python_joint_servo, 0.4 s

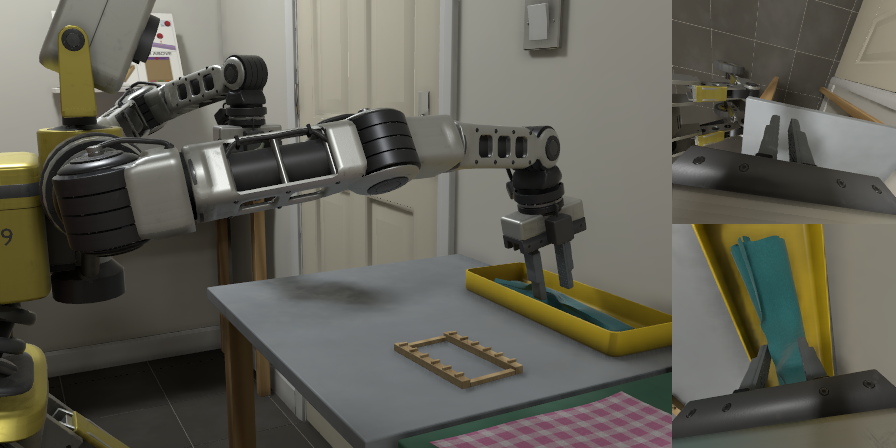R joints 99 6 -119 29 -65 72 -70, 669 -153 46, 23 0 -97, 97 1 23, 38. L joints 116 65 -90 125 113 -102 -25, 325 242 151, 0 0 -100, 100 3 0, 14. Torso joints 234. Base. Camera -8 -978 347, 37 91 -20, 93 -38 -1
right.servo_j([1.731, 0.101, -2.081, 0.511, -1.138, 1.264, -1.219])
right.gripper.move(0.038)
left.servo_j([2.018, 1.130, -1.571, 2.184, 1.965, -1.785, -0.443])
left.gripper.move(0.014)
torso.move(0.234)
base.move(0.000, 0.000, 0.000)

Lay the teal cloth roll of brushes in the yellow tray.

right.servo_j([1.948, 0.255, -2.069, 0.872, -1.149, 1.321, -1.052])
